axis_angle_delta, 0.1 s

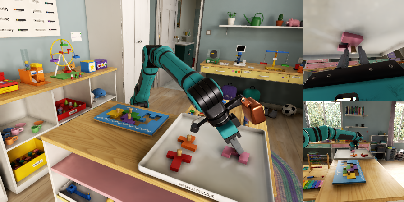R -618 707 34, -54 -23 -81, 39 -92 0, 27. Base. Camera -542 1312 400, 33 -87 -37, -93 -37 2

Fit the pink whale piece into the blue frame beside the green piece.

position: 0.0 0.0 0.0; gripper: 0.0
base: 0.0 0.0 0.0
